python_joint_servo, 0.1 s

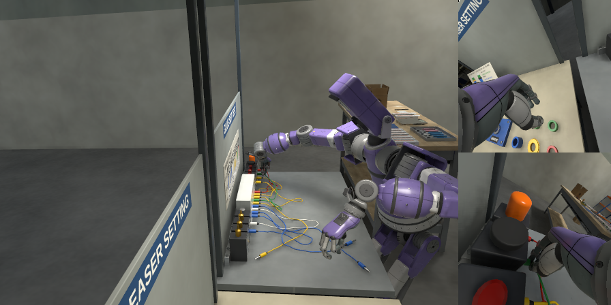R joints 96 76 -98 47 66 -76 111, 326 -746 59, 2 -3 -100, -63 -77 1, 0, tips 13 39 124, 22 54 125, 5 50 125, -10 43 56. L joints 142 86 -112 124 66 -69 53, 460 351 224, 0 0 -100, -98 -18 0, 26, tips 15 -26 124, 23 -67 126, 6 -68 125, -10 -40 66. Torso joints 444. Base. Camera 973 1218 899, -20 -93 -32, -97 23 -5
right.servo_j([1.684, 1.318, -1.715, 0.821, 1.158, -1.329, 1.940])
right.gripper.move(0.000)
right.move_thumb(0.013, 0.039, 0.124)
right.move_index(0.022, 0.054, 0.125)
right.move_middle(0.005, 0.050, 0.125)
right.move_ring(-0.010, 0.043, 0.056)
left.servo_j([2.473, 1.493, -1.956, 2.162, 1.150, -1.203, 0.923])
left.gripper.move(0.026)
left.move_thumb(0.015, -0.026, 0.124)
left.move_index(0.023, -0.067, 0.126)
left.move_middle(0.006, -0.068, 0.125)
left.move_ring(-0.010, -0.040, 0.066)
torso.move(0.444)
base.move(0.000, 0.000, 0.000)

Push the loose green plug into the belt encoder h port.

right.servo_j([1.680, 1.327, -1.712, 0.838, 1.157, -1.317, 1.947])
right.move_thumb(0.019, 0.069, 0.109)
right.move_index(0.020, 0.041, 0.119)
right.move_middle(0.005, 0.036, 0.117)
right.move_ring(-0.010, 0.042, 0.056)
left.servo_j([2.472, 1.490, -1.957, 2.160, 1.150, -1.202, 0.924])
left.gripper.move(0.025)
left.move_index(0.024, -0.067, 0.126)
